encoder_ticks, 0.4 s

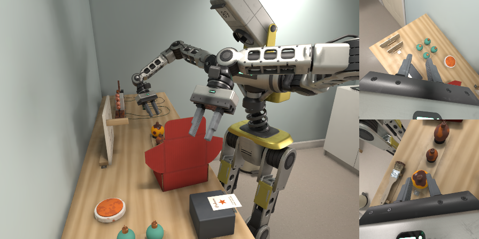R joints 15 103 -47 92 -40 75 -123, 274 -445 143, -9 60 -79, 99 16 1, 36. L joints 120 44 -109 110 -109 78 83, 531 203 331, 62 17 -77, 26 -97 0, 36. Torso joints 468. Base. Camera 909 612 585, -56 -74 -36, -79 61 -1
2220,3217,1512,3099,1594,2898,654,36,3408,2545,809,3304,804,2937,2996,36,468,0,0,2048

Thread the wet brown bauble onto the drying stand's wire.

2218,3214,1508,3096,1591,2895,650,36,3408,2545,809,3304,804,2937,2996,36,468,0,0,2048
